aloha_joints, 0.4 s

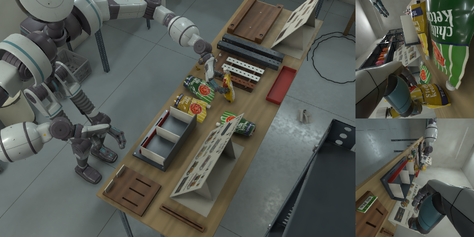R joints 21 82 -8 143 37 -32 -25, 578 -265 197, 84 -14 -52, 17 98 1, 34, tips 21 31 153, 30 85 154, 5 85 154. L joints 47 64 -32 98 112 -20 -120, 806 401 81, 91 5 -41, -9 99 -8, 47, tips 19 -22 154, 30 -91 155, 6 -88 155. Torso joints 475. Base. Camera 1216 -812 1499, -30 51 -81, 87 50 -1
[0.815, 1.116, -0.556, 1.710, 1.954, -0.348, -2.099, 0.40, 0.019, -0.022, 0.154, 0.030, -0.091, 0.155, 0.006, -0.088, 0.155, 0.359, 1.430, -0.141, 2.502, 0.641, -0.566, -0.433, 0.29, 0.021, 0.031, 0.153, 0.030, 0.085, 0.154, 0.005, 0.085, 0.154, 0.475, 0.000, 0.000, 0.000]

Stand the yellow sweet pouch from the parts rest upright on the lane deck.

[0.887, 1.092, -0.580, 1.634, 1.979, -0.427, -2.074, 0.27, 0.021, -0.028, 0.153, 0.030, -0.088, 0.154, 0.006, -0.084, 0.154, 0.361, 1.433, -0.137, 2.504, 0.643, -0.566, -0.431, 0.29, 0.021, 0.030, 0.153, 0.030, 0.085, 0.155, 0.005, 0.085, 0.154, 0.474, 0.000, 0.000, 0.000]
